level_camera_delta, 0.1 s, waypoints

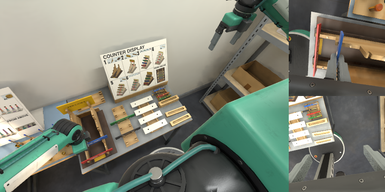R 352 325 493, 0 100 0, 92 0 39, 110. L -251 674 152, 0 100 0, -44 0 90, 3. Base. Camera 1580, 4 83 55, 100 -5 0

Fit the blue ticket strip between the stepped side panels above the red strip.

R500500500500500500500 L500512501500500500497 B500499500
